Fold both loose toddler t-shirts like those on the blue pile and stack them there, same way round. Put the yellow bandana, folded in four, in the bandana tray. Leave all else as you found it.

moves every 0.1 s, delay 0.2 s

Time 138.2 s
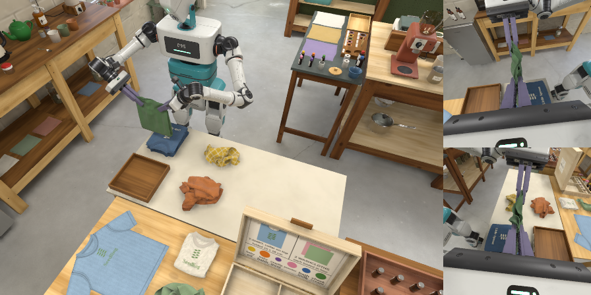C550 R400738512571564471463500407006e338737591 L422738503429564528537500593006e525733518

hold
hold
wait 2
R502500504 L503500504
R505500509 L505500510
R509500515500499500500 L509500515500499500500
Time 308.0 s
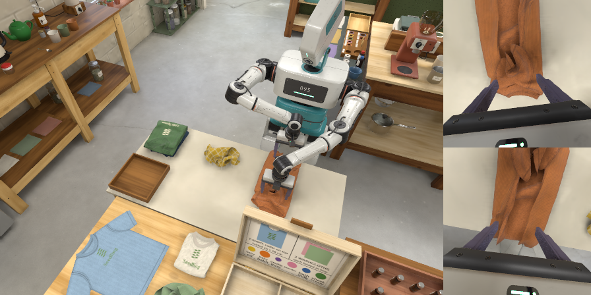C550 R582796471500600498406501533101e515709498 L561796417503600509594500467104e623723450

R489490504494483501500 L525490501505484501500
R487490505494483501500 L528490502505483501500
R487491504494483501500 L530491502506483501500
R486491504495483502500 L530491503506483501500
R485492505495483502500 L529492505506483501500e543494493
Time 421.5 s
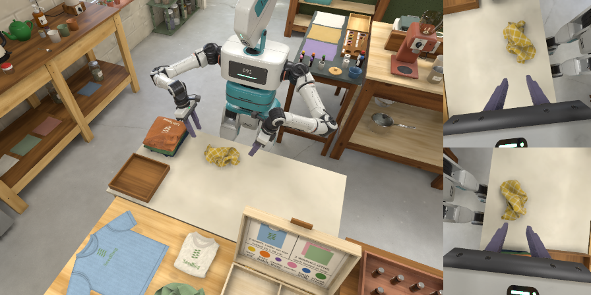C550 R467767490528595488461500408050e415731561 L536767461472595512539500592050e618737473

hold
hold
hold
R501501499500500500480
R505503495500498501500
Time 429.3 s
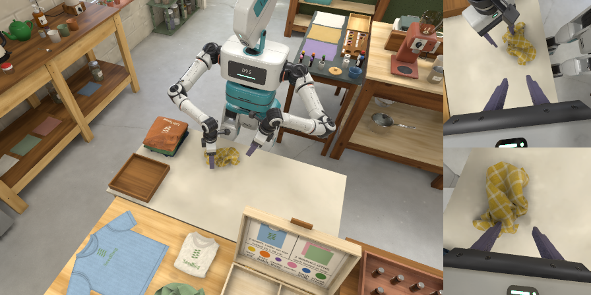C550 R485802471500600500509500400084e441738532 L533767461472595513541500591050e616737472

R500507491
R501507490
R501506490
R501505490
R501505490
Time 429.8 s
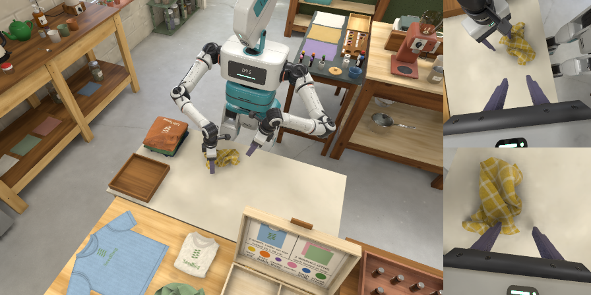C550 R485806466500600500509500400084e445739529 L533767461472595513541500591050e616737472

R500505490
R501504492
R501502494
hold
hold
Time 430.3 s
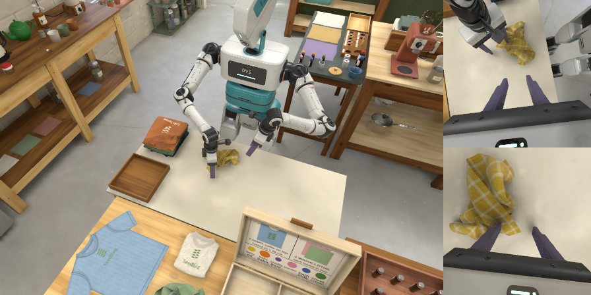C550 R486809461500600500509500400084e450739527 L533767461472595513541500591050e616737472

hold
R499494500500502500500
R500487500500504500500
R500483500500505500500
R500485500500504500500
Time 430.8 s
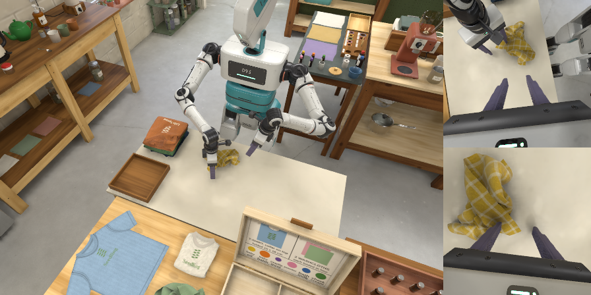C550 R486809460500600500509500400084e450739526 L533767461472595513541500591050e616737472

R500491500500502500500
R500497500500501500500
hold
hold
R500501501500502500460
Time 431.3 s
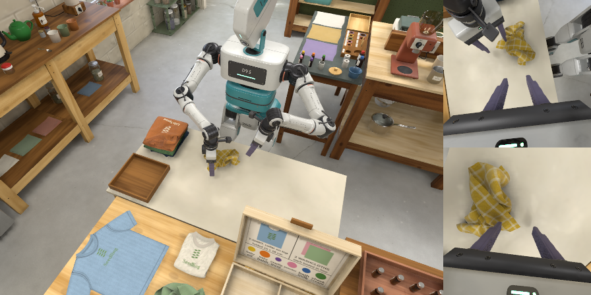C550 R486802460500600500502500400084e449736526 L533767461472595513541500591050e616737472

R499502503500504500460
R499503503500504500460
R499503503500504500500
R499502502500503500460
R499500501500501500473
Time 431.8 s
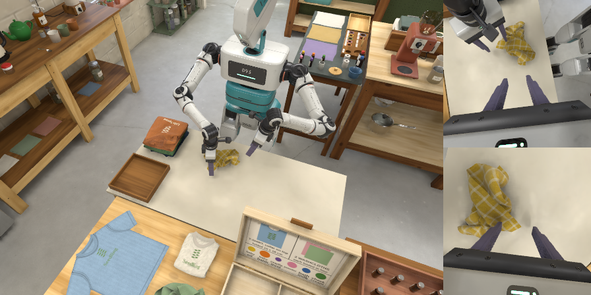C550 R486803461500600500497500400072e449737527 L533767461472595513541500591050e616737472

hold
hold
hold
hold
hold
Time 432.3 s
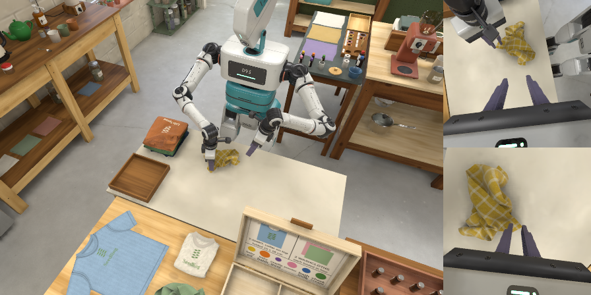C550 R486803462500600500495500400023e448737527 L533767461472595513541500591050e616737472

R500503500
R501506500
R501509501
R500510501
R500511501
R500511501
R501509501
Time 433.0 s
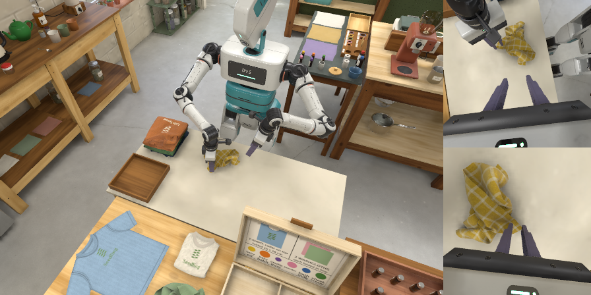C550 R486806462500600500495500400023e449738527 L533767461472595513541500591050e616737472

R500506501
R500503500
hold
R500502500
hold
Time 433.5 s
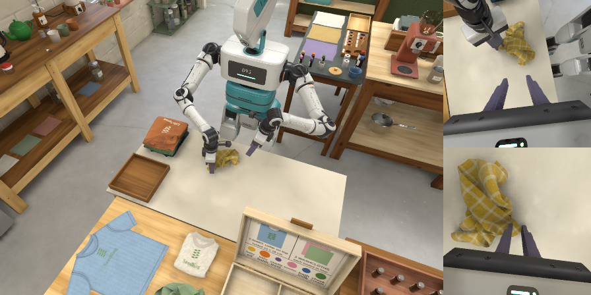C550 R486810462500600500495500400023e449740528 L533767461472595513541500591050e616737472

R500502500500500500497
R500502500500500500496
R500502500500500500508
hold
R500502500500500500497
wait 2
R500502500500500500508
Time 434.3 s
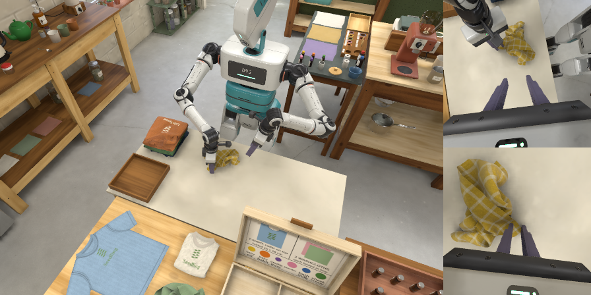C550 R486810462500600500495500400021e449740527 L533767461472595513541500591050e616737472

R500502500500500500497
hold
hold
hold
R500502500500500500497
hold
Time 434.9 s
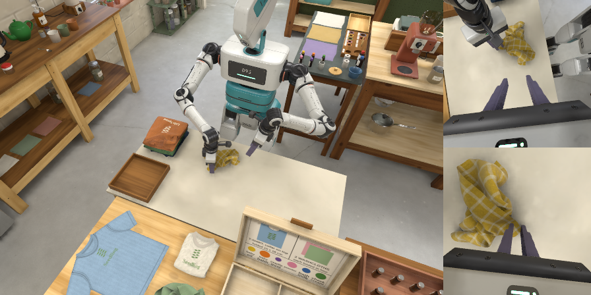C550 R486810462500600500495500400015e449740527 L533767461472595513541500591050e616737472

R499502500500501500497
hold
R500502500500500500497
hold
hold
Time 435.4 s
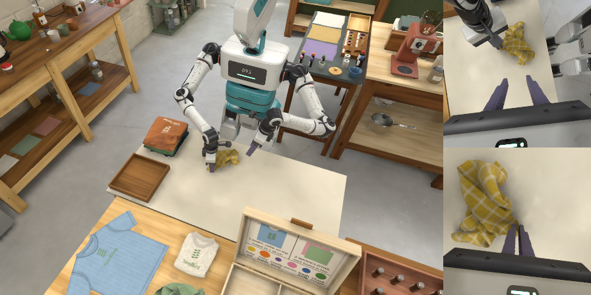C550 R486810462500600500495500400008e449740527 L533767461472595513541500591050e616737472

hold
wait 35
R499496501500501500500
R499489503500502500500
R500480504500503500500
R500475506500504500500
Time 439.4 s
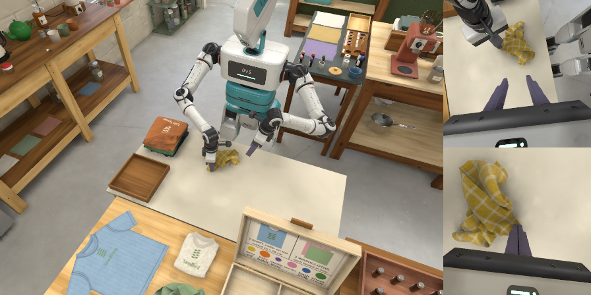C550 R486809462500600500494500400001e449740527 L533767461472595513541500591050e616737472

R499474508500504500500
R499475510500504500500
R499475512500504500500
R498476512500504500500
R498481510501503500500
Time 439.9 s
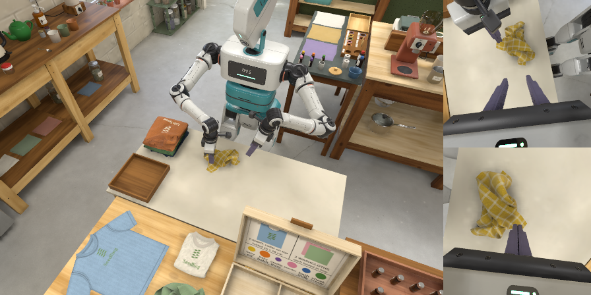C550 R486796467500600500487500401001e444735529 L533767461472595513541500591050e616737472

R499487507501502500500
R500493503e499500501
Re501502500
hold
hold
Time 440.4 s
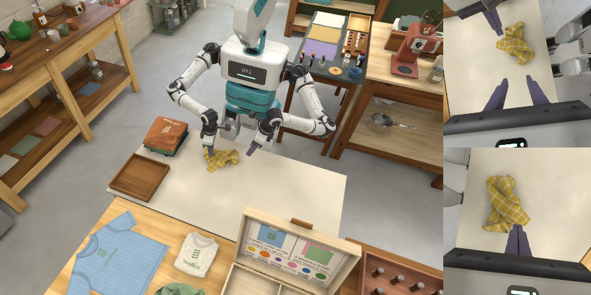C550 R485788471500600500483500402001e441732530 L533767461472595513541500591050e616737472

hold
R500503497500501500535
R499506492
R499510487500501500500
R499513484500502500500
R499514484500503500500
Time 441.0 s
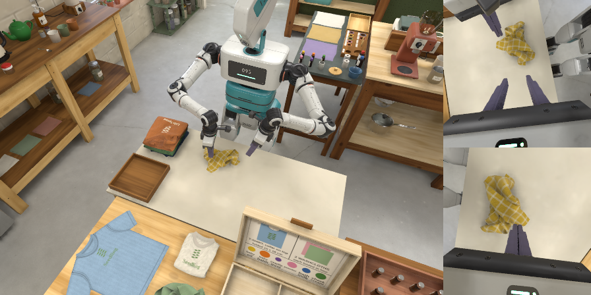C550 R485789469500600500482500402009e442733529 L533767461472595513541500591050e616737472

R498514483
R498515483499502500500
R498516484499503500500
R499517487500504500500
R499518489500504500500
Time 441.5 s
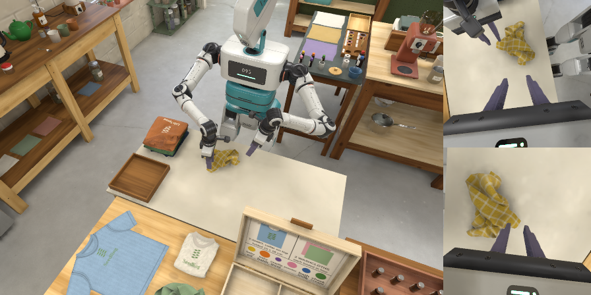C550 R484796461500600501478500402035e449734526 L533767461472595513541500591050e616737472

R499520493499503500500
R499520497
R500517499
R500512500
R500506500
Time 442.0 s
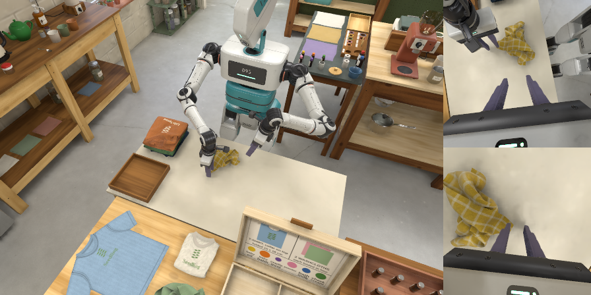C550 R483807455500600500472500404035e454737524 L533767461472595513541500591050e616737472

R500502500
hold
hold
R497501499500501500500
R494501497500502500500
R490501496500503500500
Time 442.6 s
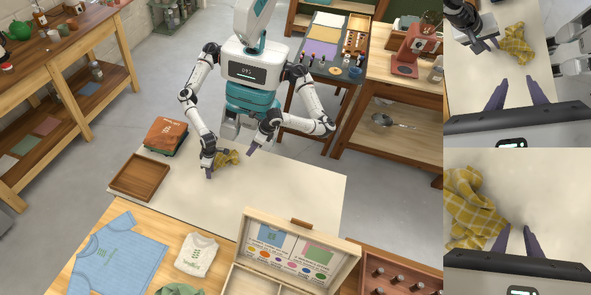C550 R483810455500600500472500404035e455739524 L533767461472595513541500591050e616737472

R488501495500503500500
R486501495500504500500
R485501496500504500500
R485501497500504500500
R485501497499504501500
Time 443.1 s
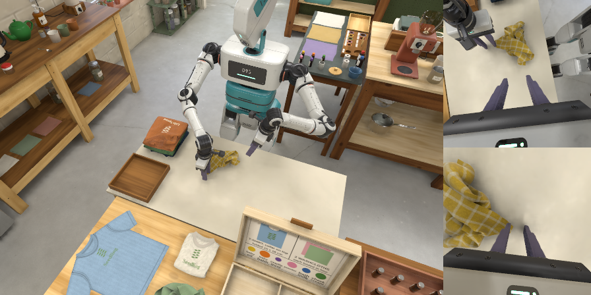C550 R479810453500600500467501406035e455738524 L533767461472595513541500591050e616737472

R485501497499503501500
R485501498500503500500
R487501498500503500500
R490501499
hold
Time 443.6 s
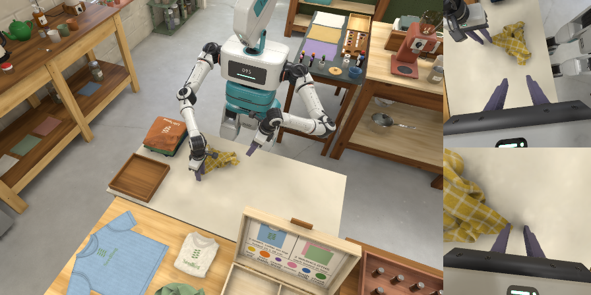C550 R471810452500600500461500408035e453737524 L533767461472595513541500591050e616737472

hold
hold
R499501500500501500500 L500503502499503499486
L499507504498507499500e500496499
L498511506497511498500e501493498
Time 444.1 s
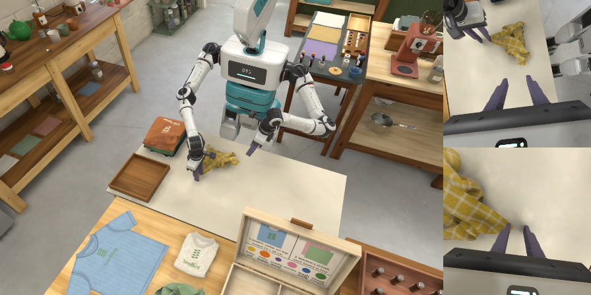C550 R469810451500600500460500408035e453737524 L533767461472595513541500591050e616737472

L499513507497514497500e498496498
L498514508497515497500
L498515508496515498500
L498515508496515498500
L499514507496515497500
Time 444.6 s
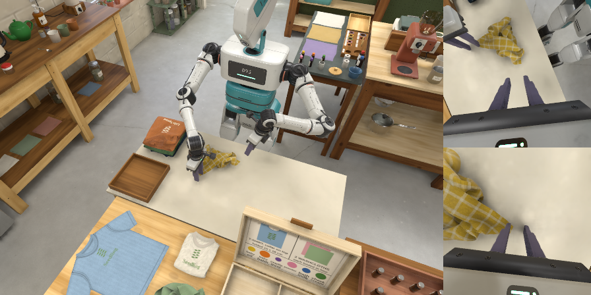C550 R469810451500600500459500409036e453737524 L533773465479597513559502580036e615736471

L498514508496515497500
L498515508496515497500e493498498
L498515508496514497500e495493497
L498514507496514497500
L499514507496515498500
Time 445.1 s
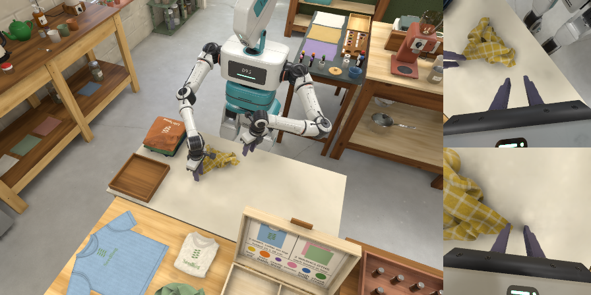C550 R469810451500600500459500409035e453737524 L532782469488599510582504558036e611737471

L498514507497515498500
L498514508497515497500
L498514507496515497500
L498514507496515497500
L498514507496514497500
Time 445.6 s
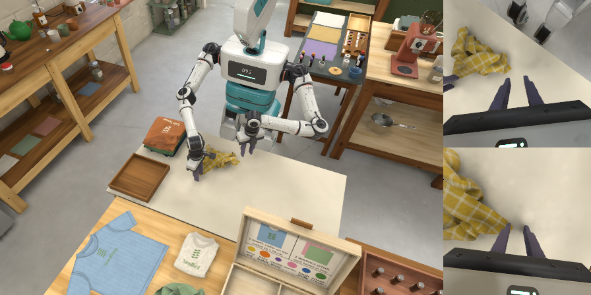C550 R469810451500600500459500409035e453737524 L531789474496600505595503532036e608737470

L498511506497512498500
L499508504498508499500
L500504502499504499500
hold
L499500500
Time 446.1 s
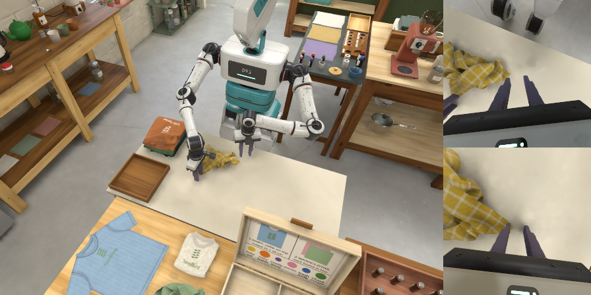C550 R469810451500600500459500409035e453737524 L530795476500600500599500512036e604739470

hold
hold
L499503500
L499507500500501500500
L498510500
L497512500500502500500
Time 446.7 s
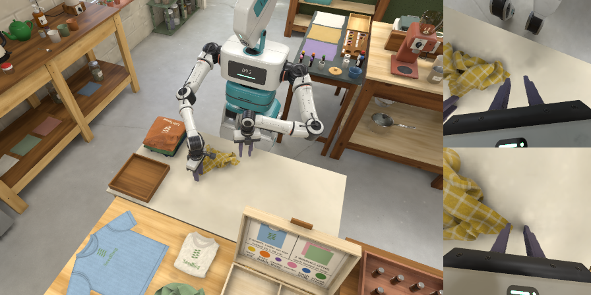C550 R469810451500600500459500409035e453737524 L530796477500600500599500511036e603739470

L497514500
L497514500500502500500
L498514500500502500500
L498514500500502501500
L497513500
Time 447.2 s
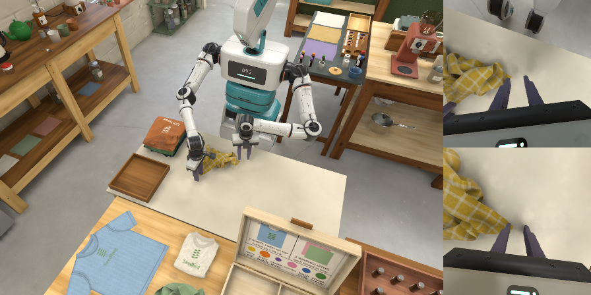C550 R469810451500600500459500409035e453737524 L528803477501600500600499507036e602742471

L497513500
L497511500
L499508500
hold
hold
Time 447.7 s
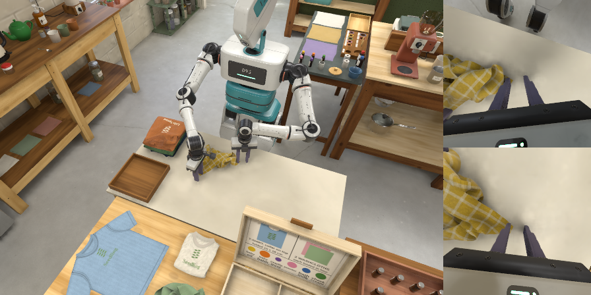C550 R469810451500600500459500409035e453737524 L527810477500600500600500505036e602745472

hold
L503501501
L506501501
L511501501500500499500
L514501502
L515501503
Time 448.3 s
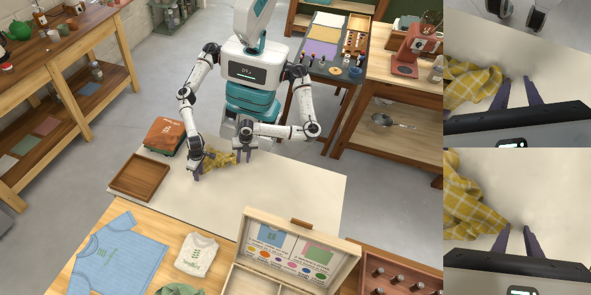C550 R469810451500600500459500409035e453737524 L528810477499600500600501505036e603745472

L515501502
L515501502
L515501502
L515501502
L515501502
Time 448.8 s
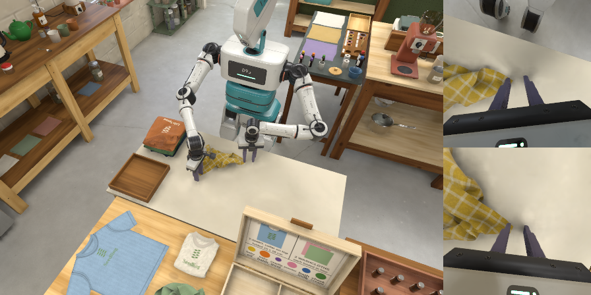C550 R469810451500600500459500409035e453737524 L536810478500600500600500505036e611744473

L512501502
L509501501
hold
hold
hold
